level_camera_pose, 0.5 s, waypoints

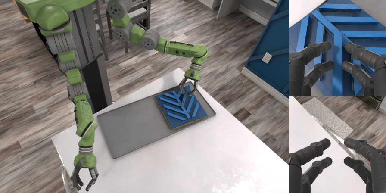R -257 991 253, -6 67 -74, -100 0 8, 22, tips 18 -19 147, 18 19 147, -18 18 146, -18 -18 147. L 262 1024 797, -28 74 -62, -91 0 41, 21, tips 18 19 146, 18 -19 147, -18 -13 145, -18 14 145. Base. Camera 1108, 1 80 60, 100 -1 0
R436748313494567426400500508022t500500500i500500500m500500500r500500500 L565756449472574438409500541021t500500500i500500500m500500500r500500500 B500500500

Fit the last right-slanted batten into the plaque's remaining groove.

Rm500501500r500499500 L566756449473574439409500540021m500517492r500483493
